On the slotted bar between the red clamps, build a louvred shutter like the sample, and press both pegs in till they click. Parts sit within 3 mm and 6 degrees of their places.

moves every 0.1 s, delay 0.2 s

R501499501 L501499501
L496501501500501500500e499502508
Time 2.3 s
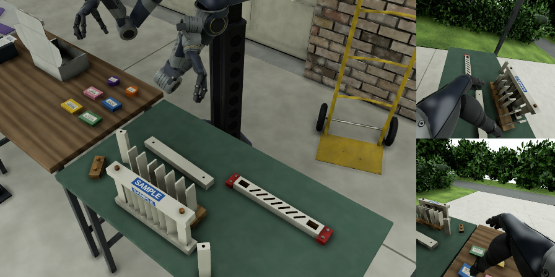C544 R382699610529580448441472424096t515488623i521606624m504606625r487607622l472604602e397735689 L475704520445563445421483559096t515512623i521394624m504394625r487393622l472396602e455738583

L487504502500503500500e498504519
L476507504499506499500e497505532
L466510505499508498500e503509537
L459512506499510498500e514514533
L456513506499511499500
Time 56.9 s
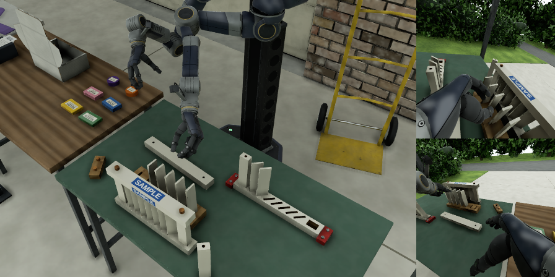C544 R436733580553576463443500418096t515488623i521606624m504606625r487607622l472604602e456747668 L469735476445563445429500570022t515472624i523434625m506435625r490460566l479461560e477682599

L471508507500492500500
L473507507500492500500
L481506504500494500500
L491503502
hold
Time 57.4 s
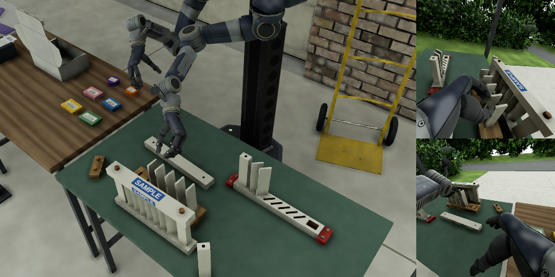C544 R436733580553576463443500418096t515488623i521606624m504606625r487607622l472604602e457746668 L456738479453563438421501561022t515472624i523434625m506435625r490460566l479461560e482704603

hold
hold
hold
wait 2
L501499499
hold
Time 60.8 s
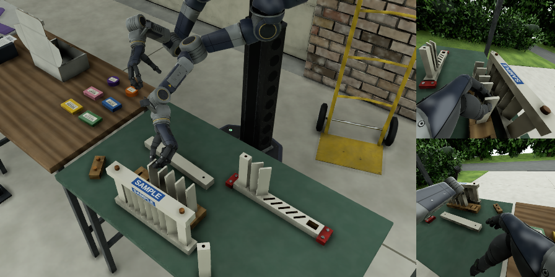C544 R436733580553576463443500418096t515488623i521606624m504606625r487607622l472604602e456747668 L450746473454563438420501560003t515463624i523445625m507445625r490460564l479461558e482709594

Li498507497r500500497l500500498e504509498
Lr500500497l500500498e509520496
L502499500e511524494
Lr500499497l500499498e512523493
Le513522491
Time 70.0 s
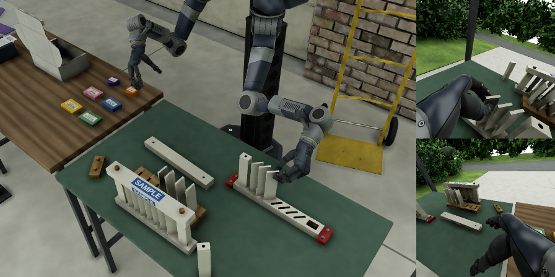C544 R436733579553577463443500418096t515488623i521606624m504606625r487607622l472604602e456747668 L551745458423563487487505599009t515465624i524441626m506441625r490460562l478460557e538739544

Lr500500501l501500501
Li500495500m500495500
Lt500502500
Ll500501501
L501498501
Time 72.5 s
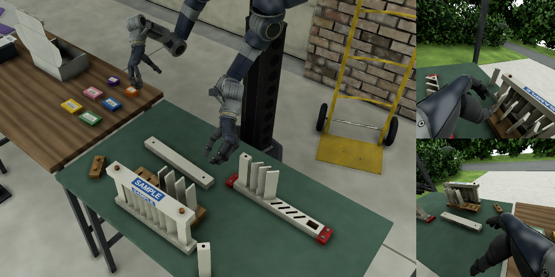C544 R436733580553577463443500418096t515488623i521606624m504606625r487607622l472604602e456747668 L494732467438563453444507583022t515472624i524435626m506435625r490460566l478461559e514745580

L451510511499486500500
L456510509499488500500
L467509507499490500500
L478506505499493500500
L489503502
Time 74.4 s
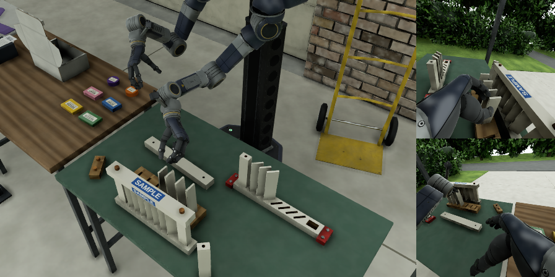C544 R436733580553576463443500418096t515488623i521606624m504606625r487607622l472604602e456747668 L460739473457562434420508560022t515472624i524435626m506435625r490460566l478461559e500735587

L504506492504500504500
L501509492
L496510491501500501500
L494510492
L496509494
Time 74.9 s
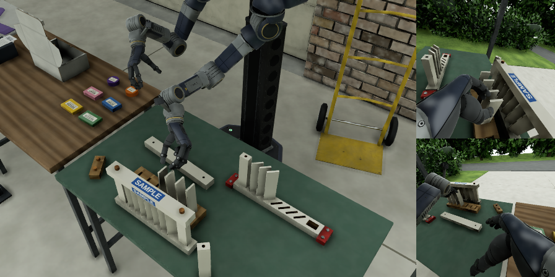C544 R436733580553576463443500418096t515488623i521606624m504606625r487607622l472604602e456747668 L462742469453563438420499559024t515473624i524434626m506434626r490460566l478461559e499734584

L498505497
hold
hold
hold
hold
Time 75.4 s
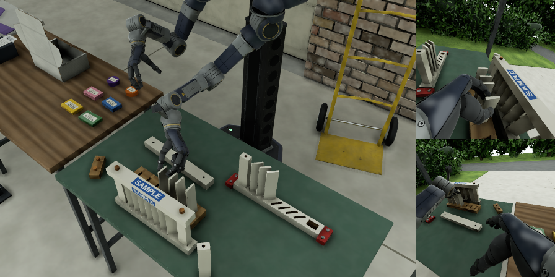C544 R436733580553576463443500418096t515488623i521606624m504606625r487607622l472604602e456747668 L460746466453563438419498559024t515473624i524434626m506434626r490460566l478461559e499733581

Lt500495500i500505500m500505500
hold
Lt500495500i500506500m500506500
Lt500495500i500506500m500506500
Lt500496500i500506500m500506500
Lt500495500i500506500m500506500
Lt500495500i500506500m500506500
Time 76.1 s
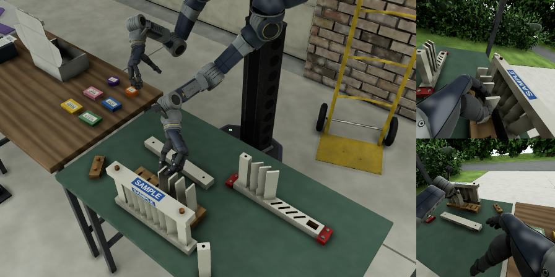C544 R436733580553576463443500418096t515488623i521606624m504606625r487607622l472604602e456747668 L460746466453563438420499559012t515467624i524440626m506440626r490460566l478461559e499733581

Lt500499500m500504500
Lt500494498i499503498m500503498r500500499
Lt501488495i498504497m499504496r500500497l501499498
Lt502483494i498505497m499505496
Lt502485495r500500497l501499497
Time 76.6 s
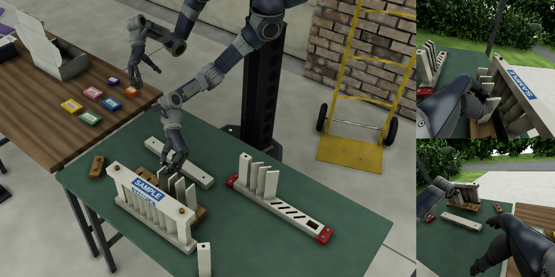C544 R436733580553576463443500418096t515488623i521606624m504606625r487607622l472604602e456747668 L460746466453563438420499559004t515465625i524446626m506446626r490460566l478461559e499733581

L501497501i499507498m500507497r500500497
L501490501l500500498e495495501
L501482501r500500497l500500498e492492501
L501475500
L501469500i498507497r500499497l500499498
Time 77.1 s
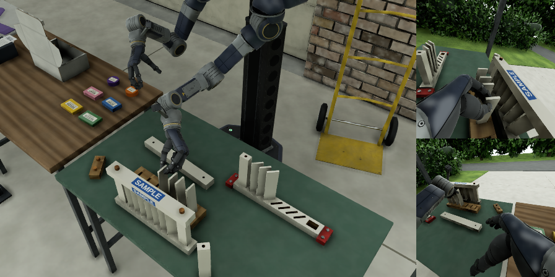C544 R436733580553576463443500418096t515488623i521606624m504606625r487607622l472604602e456747668 L460745466453563438420498559002t515463624i524445626m506445625r490460562l479460556e498732581

L502461498501501500500
L503453496503503499500r500499497l500499498
L504448494504504499500
L505447493504505499500e481464485
L507447492505506499500r500499499l500499498e482460483
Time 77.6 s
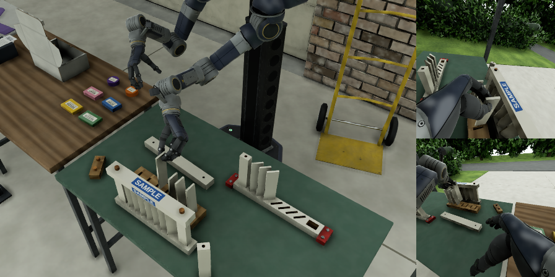C544 R436733580553576463443500418096t515488623i521606624m504606625r487607622l472604602e456747668 L460726465452565441421498561002t515463624i523446625m507445625r490459558l478459553e492724579

L512448490505506499500e486460479
L519453488504507499500
L526459487504509499500r499499499
L535471486504510500500
L542484485503510500500
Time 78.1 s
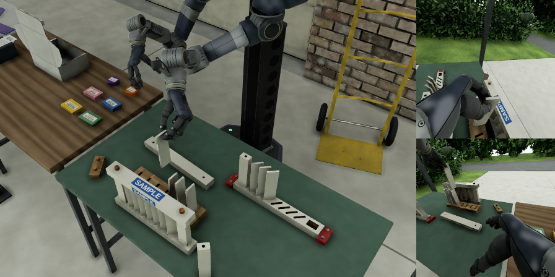C544 R436733580553576463443500418096t515488623i521606624m504606625r487607622l472604602e456747668 L465699460448571452428494569002t515463624i523446625m507445625r490458556l478458551e484705569

L547499484502510500500
L549510485501510501500
L549519487501509501500e512501478
L548524488500508501500e514502477
L546526488500508501500
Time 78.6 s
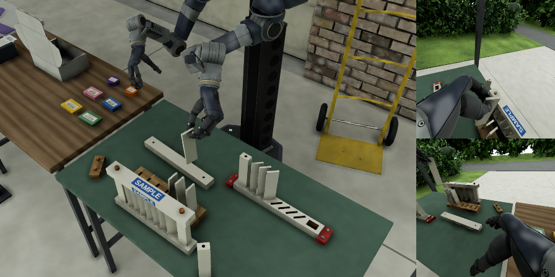C544 R436733580553576463443500418096t515488623i521606624m504606625r487607622l472604602e456747668 L487693452440573466442489581002t515463624i523446625m507446625r489457556l478458551e487696555

L546527489500508501500
L545528490499508501500
L545528491499507502500
L545528493498508502500
L546528496498508501500
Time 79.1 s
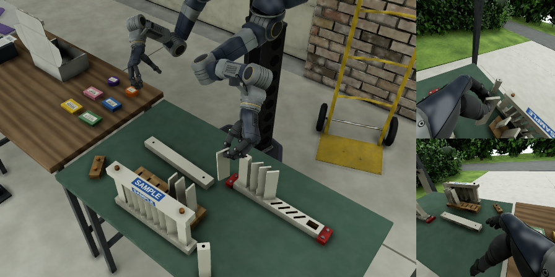C544 R436733579553576463443500418096t515488623i521606624m504606625r487607622l472604602e456747668 L512708446434571476455488589002t515463624i523446625m507446625r489457556l478458551e497699542

L546528499497508501500
L545528502496509502500e532509480
L545529507495509502500
L543528511493509502500
L538525516492508502500
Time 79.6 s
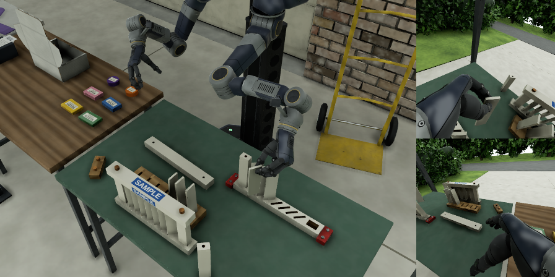C544 R436733579553577463443500418096t515488623i521606624m504606625r487607622l472604602e456747668 L534722444429569483468490594002t515463624i523446625m507446625r489457556l478458551e513705530

L531521518493508502500
L522515517494506502500
L515510514495504501500
L507504508
L503501503499501500500
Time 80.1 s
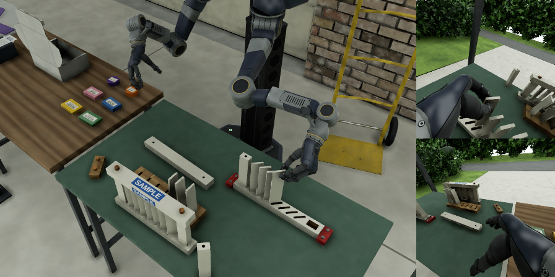C544 R437733579553577463443500418096t515488623i521606624m504606625r487607622l472604602e456747668 L555736451424563487484502599002t515463624i523446625m507446625r489457556l478458551e528713526

L500499502
hold
hold
hold
hold
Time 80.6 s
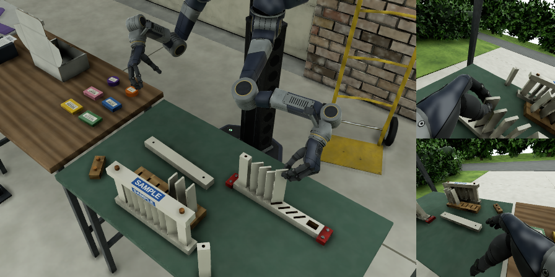C544 R436733579553577463443500418096t515488623i521606624m504606625r487607622l472604602e456747668 L557738453423563486487505599002t515463624i523446625m507446625r489457556l478458551e530714526

hold
L499498502
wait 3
L501502500t501486495i499506498e500497499
L501505500499500501500
L501505500
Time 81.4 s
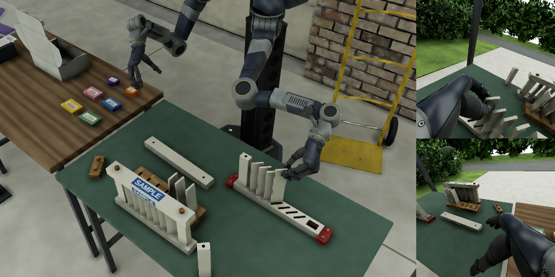C544 R436733579553577463443500418096t515488623i521606624m504606625r487607622l472604602e456747668 L556738453423563487486505599002t515463624i523446625m507446625r489457556l478458551e529714526

L501505501
L500503501
L500504501
L500506501
L500507502
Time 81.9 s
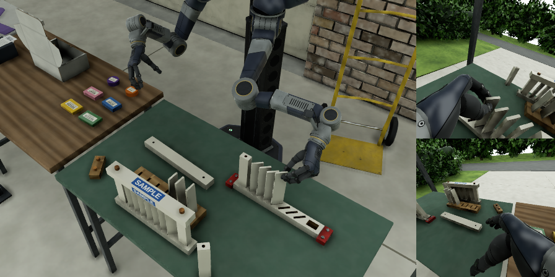C544 R436733579553577463443500418096t515488623i521606624m504606625r487607622l472604602e456747668 L557741453423562486486505599002t515463624i524445626m507445625r489457556l478458551e530714526

L500507502
L500506501
hold
hold
hold
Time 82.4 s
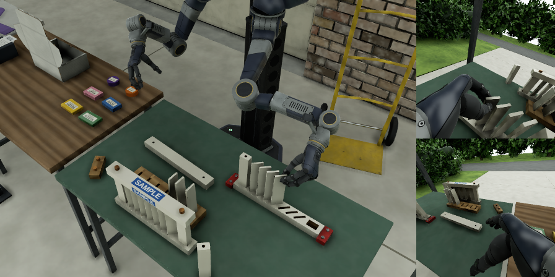C544 R436733579553577463443500418096t515488623i521606624m504606625r487607622l472604602e456747668 L556745453423562486487505599002t515463624i524445626m507445625r489457556l478458551e530716527

hold
hold
Lt500493498i500503499m499504499
Lt500499500i500501500m500501500
Lt500502500i500498500m500499500
Lt500502500i500497500m500497500
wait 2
Li500498500m500498500r500501502l500501502
Lr500501504l500501503
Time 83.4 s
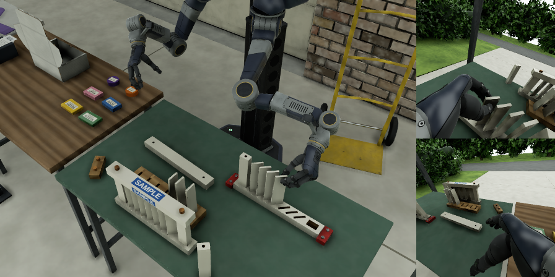C544 R436733579553577463443500418096t515488623i521606624m504606625r487607622l472604602e456747668 L556745453423562486486505599008t515465624i524442626m506443626r489457556l478458551e530716527

L501499502r501503505l501502506
L503499502r500501506l501501503
L504499502r500500504l501502504
Lr500500504l501502503
L501499501r500500502l501501503
Lr500500502
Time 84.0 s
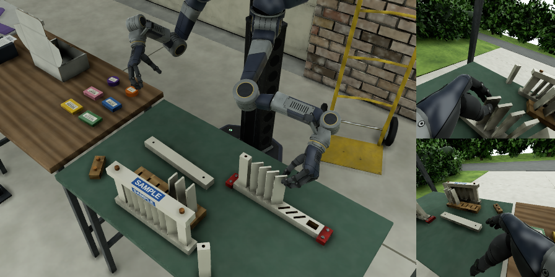C544 R436733579553577463443500418096t515488623i521606624m504606625r487607622l472604602e456747668 L557745453423562486486505599010t515465624i524441626m506441626r490460563l478460556e531716527

hold
Lr500500501l500500501
Lt500506500i500494500m500494500
hold
hold
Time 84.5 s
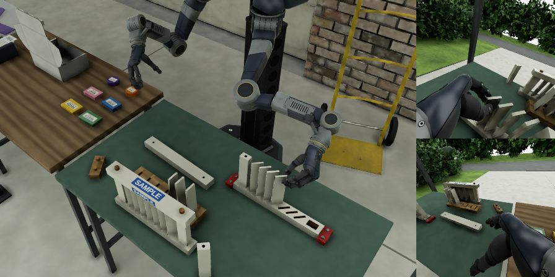C544 R436733579553577463443500418096t515488623i521606624m504606625r487607622l472604602e456747668 L558745453423562486486505599010t515465624i524441626m506441626r490460566l479461559e531716527

hold
Lt500501500
hold
L504495502
L510487502
L513479502
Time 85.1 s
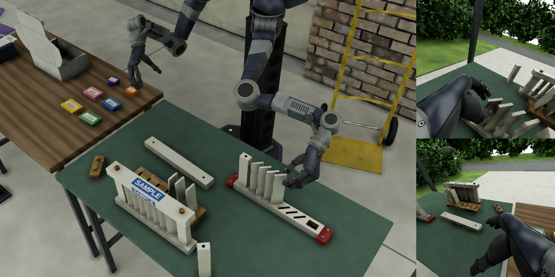C544 R436733579553577463443500418096t515488623i521606624m504606625r487607622l472604602e456747668 L558745453423562486486505599022t515471624i524435626m506435626r490460566l479461559e531716527

L512474503
L506474503500499500500
L495480502500498500500
L481487501500497500500e477495505
L469494501500494500500e465498512
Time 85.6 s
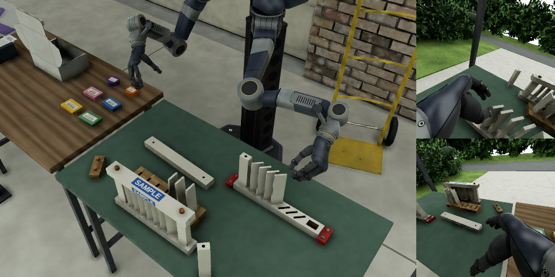C544 R437733579553577463443500418096t515488623i521606624m504606625r487607622l472604602e456747668 L563735454423562485486505599022t515471624i524435626m506435626r490460566l479461559e534712524

L458498502500492500500e454503522
L450499504499490500500e448505532
L447500507499489500500e446504540
L446499509500488500500
L446499510500487500500
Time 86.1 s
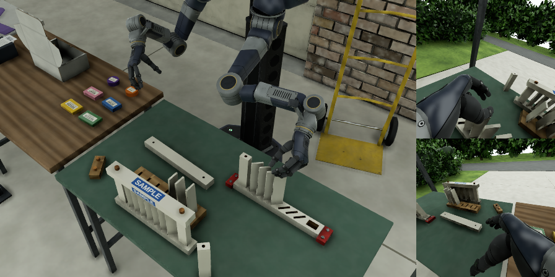C544 R436733579553577463443500418096t515488623i521606624m504606625r487607622l472604602e456747668 L544732453426562476474506596022t515471624i524435626m506435626r490460566l479461559e514712533

L446499511500487500500
L446500513500487499500e462491560
L446500514500486499500e466483561
L446501514500486500500e471475559
L447503514499486500500e477465552
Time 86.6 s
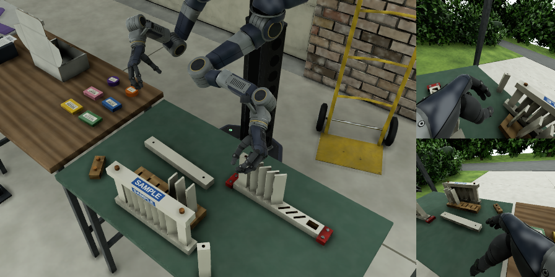C544 R436733579553577463443500418096t515488623i521606624m504606625r487607622l472604602e456747668 L515732458434563459451506587022t515471624i524435626m506435626r490460566l479461559e489711562

L449505512499486499500e481451541
L452507511500487499500
L455508510500488499500
L456509508499490499500
L459507507499492499500
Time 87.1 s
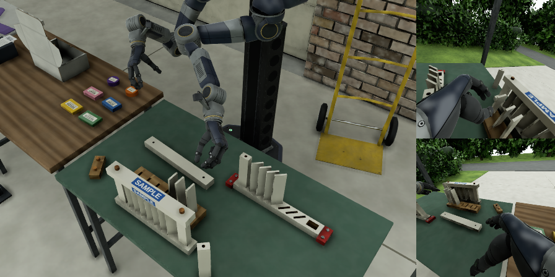C544 R436733580553576463443500418096t515488623i521606624m504606625r487607622l472604602e456747668 L490734463446562444432507573022t515471624i524435626m506435626r490460566l479461559e477689586

L471505505500493500500e509470477
L484505504500494500500e503494490
L494504503e500502496
hold
hold
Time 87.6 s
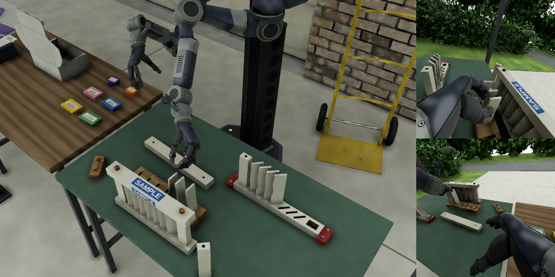C544 R436733580553576463443500418096t515488623i521606624m504606625r487607622l472604602e456747668 L469738467457562435420508560022t515471624i524435626m506435626r490460566l479461559e480663577

hold
hold
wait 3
L502500500
L502501500
hold
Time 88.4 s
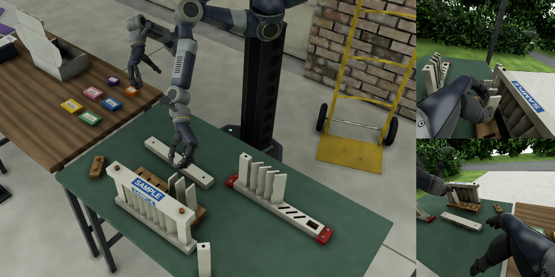C544 R436733580553576463443500418096t515488623i521606624m504606625r487607622l472604602e456747668 L469739467457562434420508560022t515471624i524435626m506435626r490460566l479461559e480663577

hold
L503500496502500502500t500501500i500499500m500499500
L506501492504500504500
L507502490505500505500e504497487
L505504490504500505500
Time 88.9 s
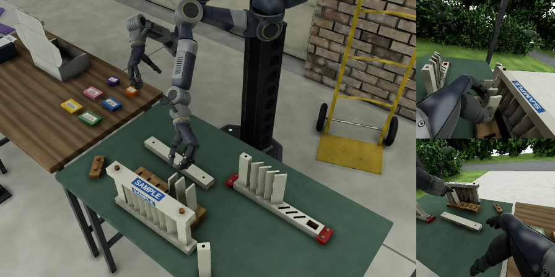C544 R436733580553576463443500418096t515488623i521606624m504606625r487607622l472604602e456747668 L469739466457563435420506560022t515472624i524435626m506435626r490460566l479461559e480663576

L500507490503500504500
L496510491
L495511492
L495510494e499514492
L498505496e499510496
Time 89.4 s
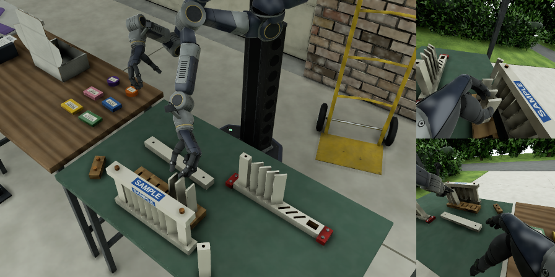C544 R436733580553576463443500418096t515488623i521606624m504606625r487607622l472604602e456747668 L470743460452563439420497560024t515472624i524434626m506434626r490460566l479461559e482663568

Le499506499
L501499501
hold
hold
hold
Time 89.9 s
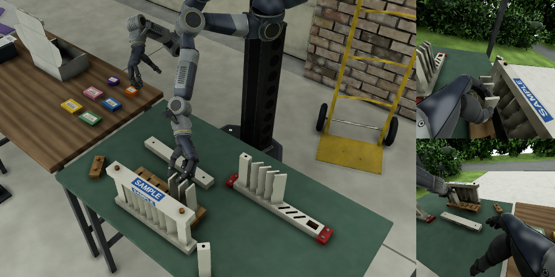C544 R436733580553576463443500418096t515488623i521606624m504606625r487607622l472604602e456747668 L468746458452563439420497560024t515472624i524434626m506434626r490460566l479461559e482667567

Lt500495500i500506500m500506500
hold
Lt500495500i500507500m500506500
Lt500496500i500507499m500506499
Lt500496500i500506499m500506499
Lt500496500i500506500m500506500
Lt500496500i500504500m500505500
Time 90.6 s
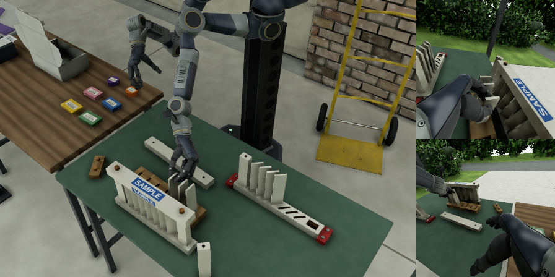C544 R436733580553576463443500418096t515488623i521606624m504606625r487607622l472604602e456747668 L469746458452563439420497560012t515467624i524440626m506440626r490460566l479461559e482667567

Lt500500499i499505500m499500500
Lt501494498i499502499m500502498
Lt501488496i498503498m500504497r500500497l500499498
Lt502483495i498504497m500506497l501500497
Lt502485495i499506497r500500497
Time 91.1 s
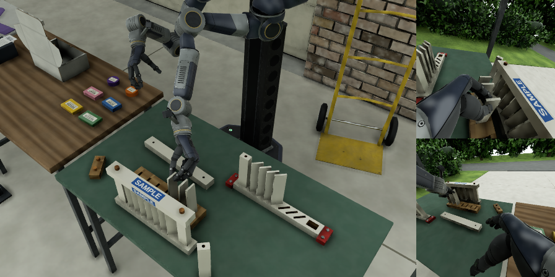C544 R436733580553576463443500418096t515488623i521606624m504606625r487607622l472604602e456747668 L469746458452563439420497560005t515466624i524447626m506445625r490460566l479461559e482667567

Lm499507497r500500497l501499497
Lr500500497l501499497
L501495501t501487496
L501487501r500500497l500500498
L501479501
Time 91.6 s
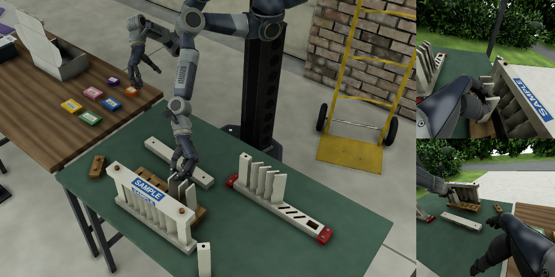C544 R436733580553576463443500418096t515488623i521606624m504606625r487607622l472604602e456747668 L469746458452564439420497560002t515463624i524446625m506446625r490460561l479460555e482667567

L501474502r500499497l500500498
L506475505500501500500
L512481509500502500500
L521489515499504500500r500499499l500499499
L531494522499506500500
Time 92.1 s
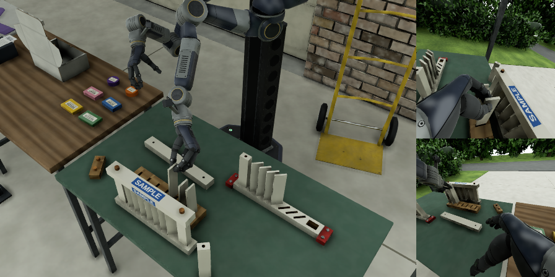C544 R436733580553576463443500418096t515488623i521606624m504606625r487607622l472604602e456747668 L469736459452564440420497560002t515463624i524446625m506446625r490459558l479460552e484658569

L539497520499507500500
L543497512499508500500r499499499l500499499
L545497500499509500500e492547503
L545498486499510500500e498546479
L545500476499511500500e505542460
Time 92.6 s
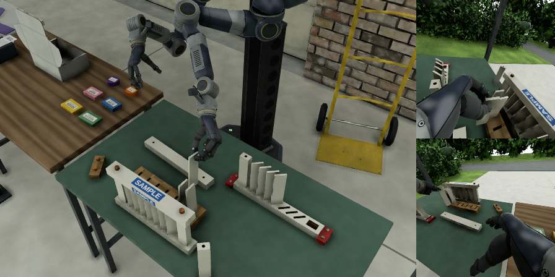C544 R436733580553576463443500418096t515488623i521606624m504606625r487607622l472604602e456747668 L489732468445563445429498570002t515463624i524446625m506446625r490458556l478459551e478669583

L545501472499511500500e512534449
L545500470499511500500e519524443
L544499470499510500500
L544499471499510500500
L544500471499510500500e538510445
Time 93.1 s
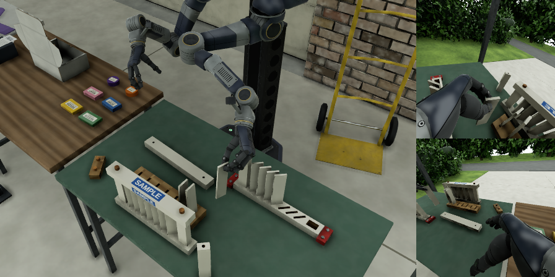C544 R436733579553576463443500418096t515488623i521606624m504606625r487607622l472604602e456747668 L512732454436563456444500583002t515463624i524446625m506446625r490458556l478458551e483689562

L544500471499510500500e543506448
L544499471498510500500e549506452
L545499475498510499500e552505458
L545501482499510499500e552502465
L543503494499510500500
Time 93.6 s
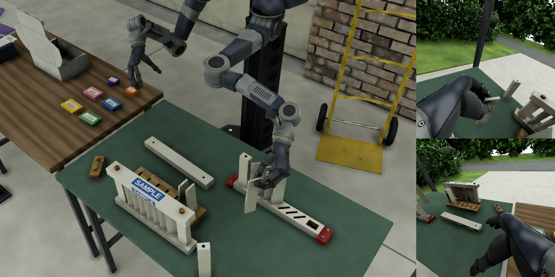C544 R436733579553577463443500418096t515488623i521606624m504606625r487607622l472604602e456747668 L535732438428562469461502592002t515463624i524446625m506446625r490458556l478458551e504694533

L540505507498510500500
L535507519498510499500
L529507527499509500500
L522506527499507500500e518505496
L516504521499505500500
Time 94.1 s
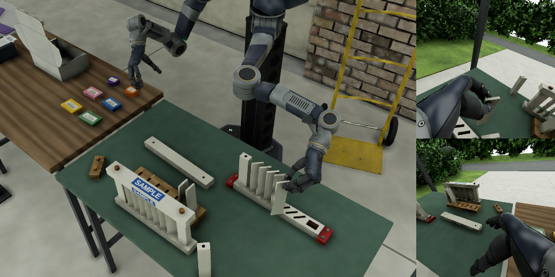C544 R437733579553577463443500418096t515488623i521606624m504606625r487607622l472604602e456747668 L557736441424563482480504598002t515463624i524446625m506446625r490458556l478458551e529697520

L509502513
L504501506500501500500
hold
hold
hold
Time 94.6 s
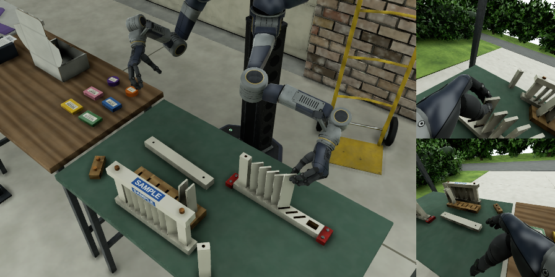C544 R436733579553577463443500418096t515488623i521606624m504606625r487607622l472604602e456747668 L562738448423563486486505599002t515463624i524446625m506446625r490458556l478458551e535699519

hold
hold
hold
L499498502
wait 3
L500500501501501499500
L500501501501501498500
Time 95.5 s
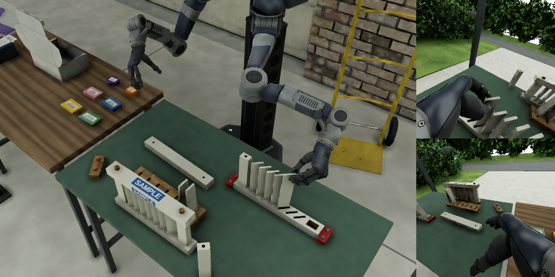C544 R436733579553577463443500418096t515488623i521606624m504606625r487607622l472604602e456747668 L562738448423563486486505599002t515463624i524446625m506446625r490458556l478458551e534699519

L500502501501501498500
L500502501501501498500
L501503501
L501503501
L500503501
